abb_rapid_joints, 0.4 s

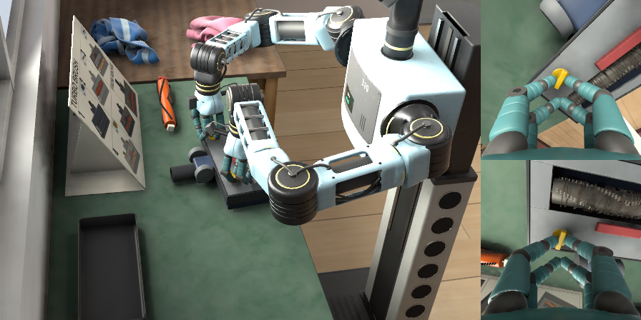R joints 58 51 -59 115 -105 103 132, 428 -196 869, -1 1 -100, -27 96 1, 6, tips 19 -10 130, 19 12 131, -19 5 129, -19 -6 128. L joints 81 16 -87 104 -98 93 -40, 376 -20 868, 0 1 -100, -62 -79 0, 10, tips 18 12 130, 19 -14 131, -19 -5 128, -19 5 128. Torso joints 632. Base. Camera 635 1158 1905, -16 -76 -63, -98 18 4
T_ROB_R: MoveAbsJ [58.3,50.5,-59.1,114.9,-105.5,102.6,131.7], vmax, fine, tool0;
T_ROB_R: g_MoveTo 6.1;
T_ROB_R: Set_thumb [18.7,-10.4,130.2];
T_ROB_R: Set_index [18.6,11.9,131.0];
T_ROB_R: Set_middle [-18.6,5.5,128.5];
T_ROB_R: Set_ring [-18.6,-6.3,128.4];
T_ROB_L: MoveAbsJ [81.2,15.6,-87.3,104.5,-98.0,92.7,-39.8], vmax, fine, tool0;
T_ROB_L: g_MoveTo 9.6;
T_ROB_L: Set_thumb [18.5,12.2,130.4];
T_ROB_L: Set_index [18.6,-13.6,130.6];
T_ROB_L: Set_middle [-18.6,-4.7,127.8];
T_ROB_L: Set_ring [-18.6,4.9,127.8];
Set_torso [631.8];
Set_base [0.0,0.0,0.0];

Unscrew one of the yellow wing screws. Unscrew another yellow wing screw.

T_ROB_R: MoveAbsJ [59.1,50.2,-60.3,115.2,-105.5,102.5,119.9], vmax, fine, tool0;
T_ROB_R: g_MoveTo 0.0;
T_ROB_R: Set_thumb [18.7,-6.5,128.7];
T_ROB_R: Set_index [18.6,4.1,127.1];
T_ROB_R: Set_middle [-18.6,4.2,127.8];
T_ROB_R: Set_ring [-18.6,-4.9,127.7];
T_ROB_L: MoveAbsJ [80.5,15.0,-86.7,104.1,-98.4,93.0,-24.8], vmax, fine, tool0;
T_ROB_L: g_MoveTo 0.0;
T_ROB_L: Set_thumb [18.4,-15.0,114.0];
T_ROB_L: Set_index [18.6,26.0,102.2];
T_ROB_L: Set_middle [-18.6,25.6,104.3];
T_ROB_L: Set_ring [-18.6,-25.4,104.3];
Set_base [-0.2,0.0,0.0];
